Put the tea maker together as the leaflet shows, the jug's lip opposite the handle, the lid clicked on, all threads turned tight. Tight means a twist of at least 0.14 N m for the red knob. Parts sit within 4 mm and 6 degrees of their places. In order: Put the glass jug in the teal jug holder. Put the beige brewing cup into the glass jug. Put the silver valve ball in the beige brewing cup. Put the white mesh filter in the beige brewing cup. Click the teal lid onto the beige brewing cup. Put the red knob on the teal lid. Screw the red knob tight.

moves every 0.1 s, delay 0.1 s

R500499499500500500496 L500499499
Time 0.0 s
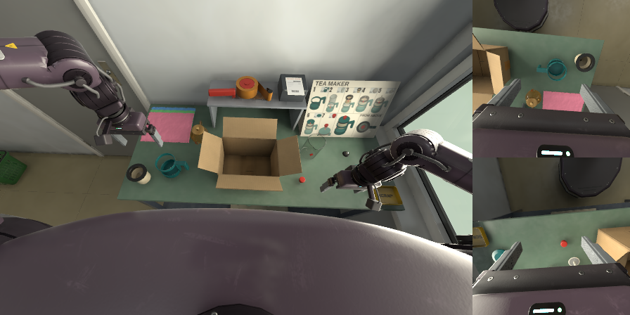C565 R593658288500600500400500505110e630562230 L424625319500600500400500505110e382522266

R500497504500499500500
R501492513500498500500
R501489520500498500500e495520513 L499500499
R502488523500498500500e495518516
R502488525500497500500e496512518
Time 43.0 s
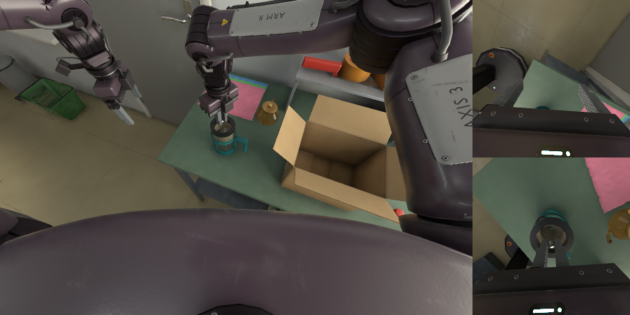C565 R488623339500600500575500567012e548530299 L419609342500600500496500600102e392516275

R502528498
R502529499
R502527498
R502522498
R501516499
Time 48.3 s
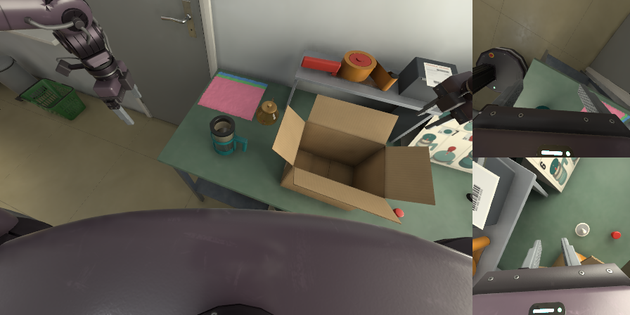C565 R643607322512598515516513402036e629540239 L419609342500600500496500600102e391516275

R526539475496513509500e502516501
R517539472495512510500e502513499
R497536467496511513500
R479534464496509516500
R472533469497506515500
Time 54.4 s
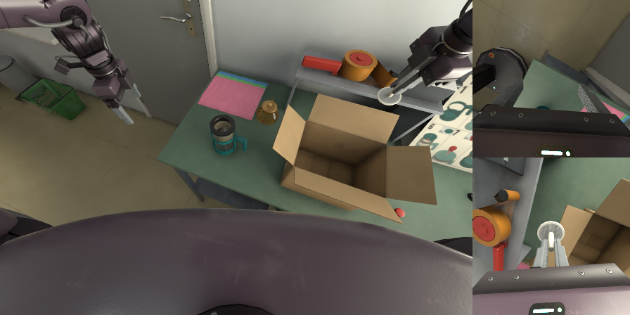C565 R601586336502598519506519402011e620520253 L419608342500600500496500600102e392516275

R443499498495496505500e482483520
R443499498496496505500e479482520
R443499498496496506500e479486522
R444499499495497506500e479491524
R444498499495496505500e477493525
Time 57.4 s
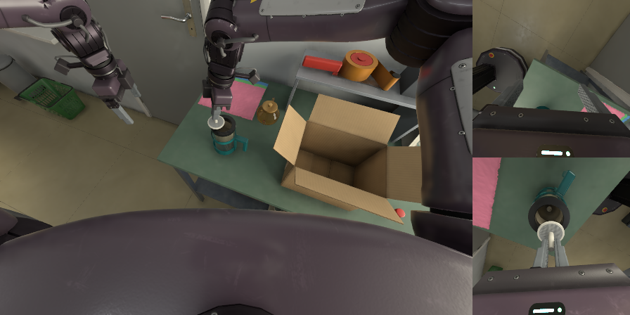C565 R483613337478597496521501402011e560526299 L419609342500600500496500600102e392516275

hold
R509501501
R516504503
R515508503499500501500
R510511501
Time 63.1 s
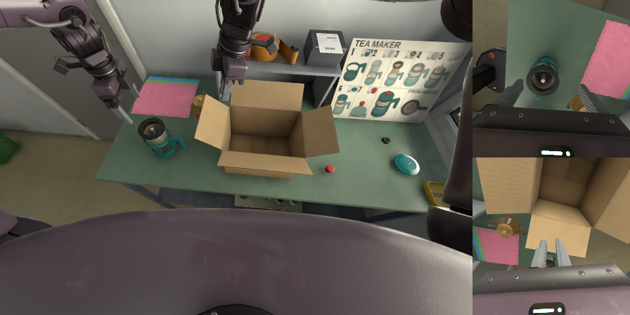C565 R491594340478597496521501402016e565516294 L419609342500600500496500600102e392516275

hold
hold
hold
hold
hold
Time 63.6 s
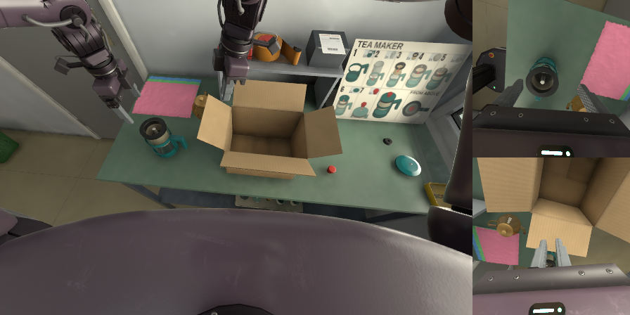C565 R492594340478597496521501402016e566516294 L419608342500600500496500600102e392516275

hold
hold
R513498497500499500514
R526497495
R538497493501499499500
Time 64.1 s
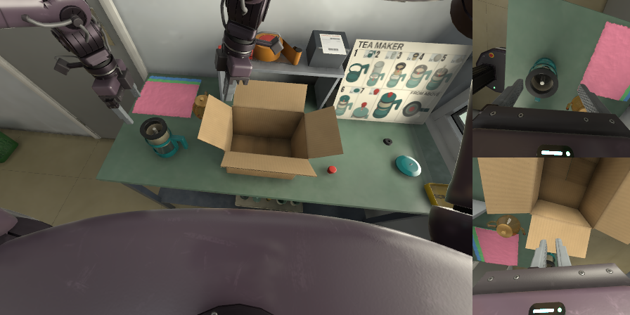C565 R497594339478597495522500402016e571516293 L420609342500600500496500600102e393516274

R547497492501498498500
R552496491500497498500
R553496491500497498500e533495483
R553496491500497498500e531495481
R553497491500497498500e530497480
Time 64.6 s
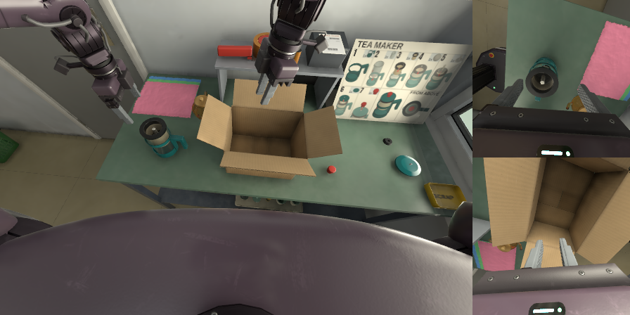C565 R524592335481598496527501404030e590514284 L419608342500600500496500600102e392516275

R553499491500498498500e528499480
R554500491500498498500e526500480
R554501491500497498500
R553503491500497498500
R552507491501497498500
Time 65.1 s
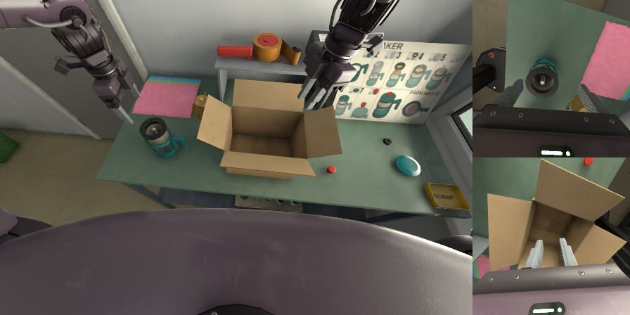C565 R553593330485599495532500405030e606515271 L419609342500600500496500600102e392516275

R552509491501497498500
R552511491500498498500e517507482
R551512492500498498500e514506483
R550513492501497498500
R551514491501497497500
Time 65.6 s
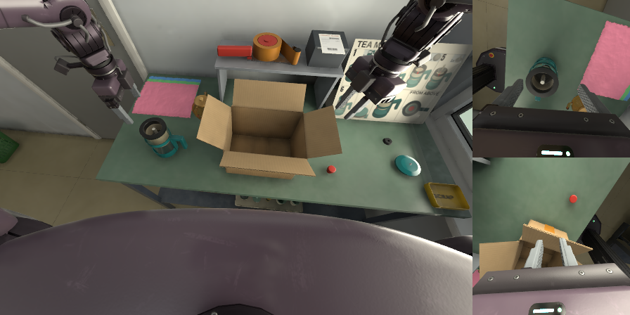C565 R581599326487599496537501407030e617520259 L419608342500600500496500600102e392516275

R551515492501497497500
R550516492
R549517492501498498500e508509489
R548519492501497497500
R547520492501497498500
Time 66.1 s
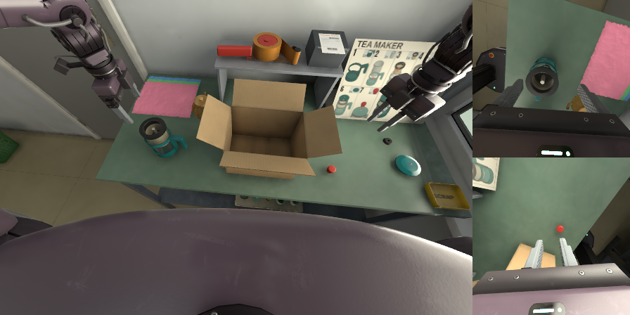C565 R609609322491600497541500409030e623527251 L419608342500600500496500600102e392516275

R547522492501497498500
R546525492501497498500
R545526493501497497500e505517500
R545526493501498497500e505521501
R544527493501498498500e503520504
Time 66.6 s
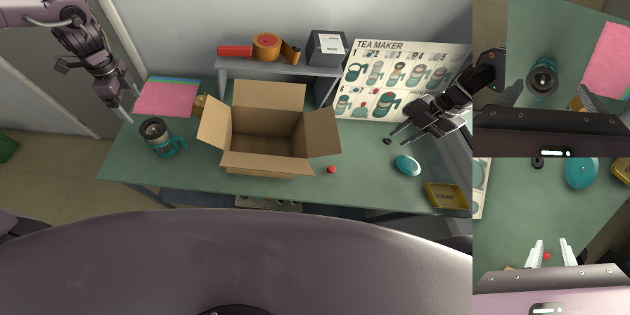C565 R635623318495600497546500411030e627536248 L419608342500600500496500600102e392516275

R544526493501497498500e502520504
R544526493501497498500e500518508
R543527492501497498500e498515512
R542526493502497498500e497515514
R540526494502498498500e494516519
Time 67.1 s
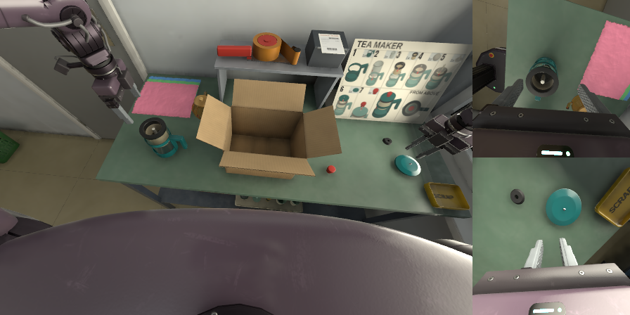C565 R659639314498600499551500414030e627546253 L419608342500600500496500600102e391516275

R535527495501498498500e493518523
R521524497501498498500e492517518 Le502501503
R507518499e494514510
R500510499
hold
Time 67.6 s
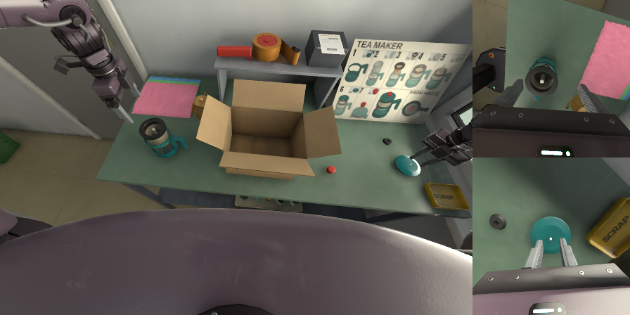C565 R670651312499600500553500415030e624553259 L419609342500600500496500600102e391516275

hold
hold
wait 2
R498498499
R497497499
hold
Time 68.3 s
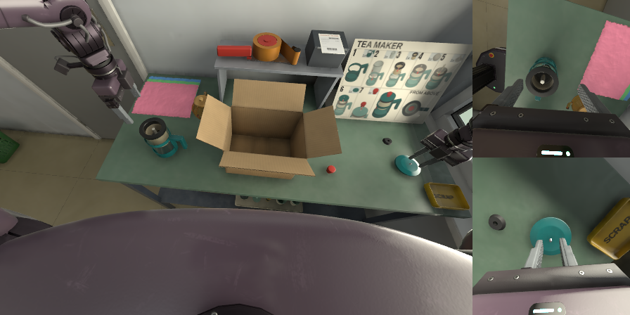C565 R670650313500600500553500415030e624553259 L419608342500600500496500600102e391516275

hold
hold
R498505499
R498510499
R498511499
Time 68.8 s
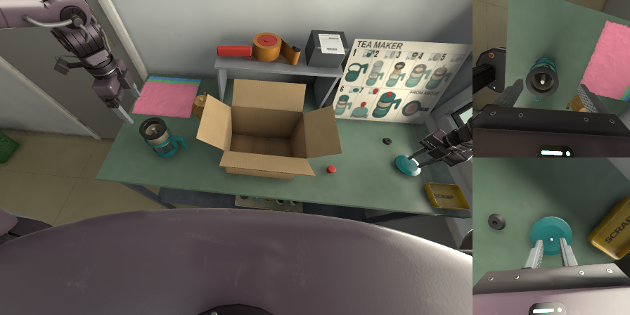C565 R669653313500600500553500415030e624554260 L419608342500600500496500600102e391516275

R499509499501500499470
R499505499
R499501499
hold
hold
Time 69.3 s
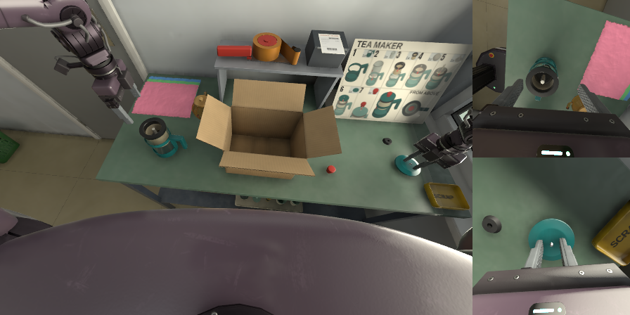C565 R669656313500600501553500415021e624556260 L419608342500600500496500600102e391516275

hold
hold
hold
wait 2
R497487499500499500500
R494475499
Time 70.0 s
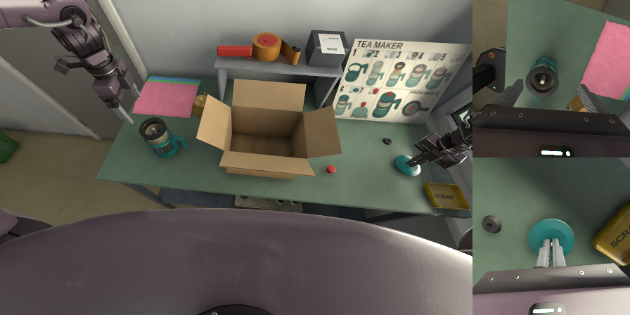C565 R669654313500600500554500416004e624555259 L419608342500600500496500600102e391516275

R483466501500497500500
R470462503500495500500
R460462505500494500500
R455465505499493501500
R453468506499493501500
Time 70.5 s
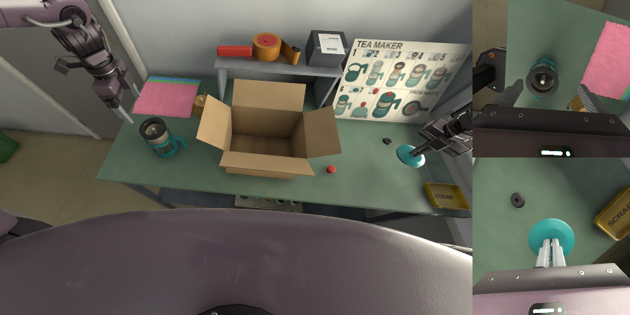C565 R653635316501600501561500421004e628547248 L419608342500600500496500600102e391516275

R453470506499494500500
R453470506500494500500e498486502
R452469507500494501500e496477506
R452468506500493501500e494472508
R453469505499493500500e492471510
